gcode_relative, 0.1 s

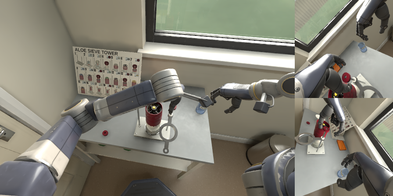R 391 -338 234, 0 0 -100, 82 58 0, 44, tips 15 17 124, 24 76 125, 6 76 125, -10 40 66, -22 39 60. L 413 -145 243, -1 0 -100, -86 50 0, 60, tips 15 -9 124, 24 -85 125, 6 -84 125, -10 -40 65, -21 -39 59. Base. Head -5 52. Camera 108 -9 683, 62 -5 -79, -9 -100 0

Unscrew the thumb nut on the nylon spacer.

T1 G91 G1 X0.0 Y0.0 Z0.0 A0.0 B0.0 C0.0 S44.1
T2 G91 G1 X0.0 Y0.0 Z0.0 A0.0 B0.0 C0.0 S60.5
